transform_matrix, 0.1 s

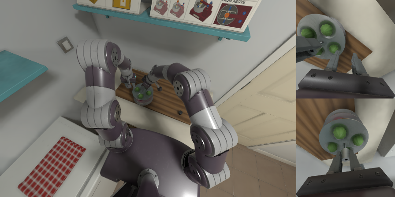R 451 201 187, 9 46 -88, -98 18 -1, 25. L 429 294 192, 12 5 -99, -34 94 0, 40. Base. Head 18 57. Camera 9 23 770, 51 16 -84, 30 -95 0
right matrix: -0.152 -0.984 0.090 0.451 -0.869 0.177 0.462 0.201 -0.470 -0.008 -0.882 0.187; gripper: 0.025
left matrix: -0.933 -0.338 0.123 0.429 -0.334 0.941 0.048 0.294 -0.132 0.003 -0.991 0.192; gripper: 0.040
base: 0.000 0.000 0.000
head: 0.307 1.000

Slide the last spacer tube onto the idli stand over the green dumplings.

right matrix: -0.153 -0.984 0.091 0.452 -0.869 0.178 0.462 0.201 -0.471 -0.008 -0.882 0.168; gripper: 0.018
left matrix: -0.933 -0.338 0.123 0.430 -0.334 0.941 0.048 0.295 -0.132 0.004 -0.991 0.192
